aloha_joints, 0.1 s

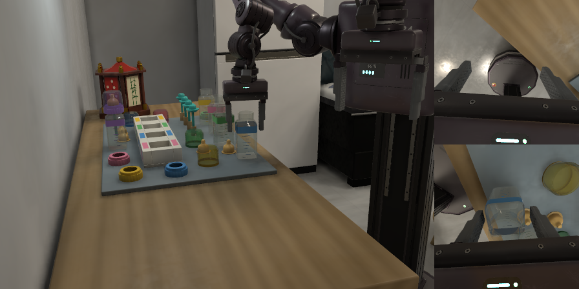R joints -5 123 11 142 -65 23 108, 316 -292 98, 0 0 -100, 68 -73 0, 72. L joints 140 17 -125 90 -75 47 154, 502 103 229, 0 0 -100, 0 -100 0, 110. Torso joints 574. Base. Camera 1180 332 384, -73 -61 -30, -63 77 -3
[2.437, 0.300, -2.178, 1.570, -1.301, 0.814, 2.693, 1.00, -0.092, 2.143, 0.193, 2.471, -1.141, 0.397, 1.891, 0.65, 0.574, 0.000, 0.000, 0.000]

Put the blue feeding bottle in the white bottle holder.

[2.438, 0.301, -2.177, 1.570, -1.301, 0.814, 2.693, 1.00, -0.116, 2.138, 0.186, 2.472, -1.128, 0.366, 1.892, 0.65, 0.574, 0.000, 0.000, 0.000]
